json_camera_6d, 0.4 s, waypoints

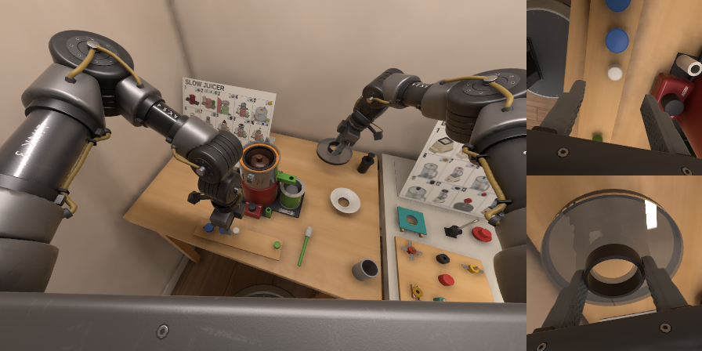R 296 -116 776, -24 51 83, -31 76 -56, 57. L -95 142 591, 0 60 80, 32 -76 57, 60. Base. Head 1 53. Camera 670, 0 -60 -80
{"right": {"position": [0.296, -0.116, 0.776], "rotation": [0.917, 0.397, 0.027, -0.315, 0.764, -0.563], "gripper": 0.057}, "left": {"position": [-0.095, 0.142, 0.591], "rotation": [-0.948, -0.256, 0.190, 0.318, -0.761, 0.565], "gripper": 0.060}, "base": [0.000, 0.000, 0.000], "head": [0.018, 0.930]}

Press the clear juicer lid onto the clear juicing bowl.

{"right": {"position": [0.204, -0.144, 0.664], "rotation": [0.917, 0.397, 0.028, -0.312, 0.761, -0.569], "gripper": 0.044}, "left": {"position": [-0.095, 0.141, 0.591], "rotation": [-0.948, -0.255, 0.189, 0.318, -0.761, 0.565], "gripper": 0.059}, "base": [0.000, 0.000, 0.000], "head": [0.019, 0.930]}
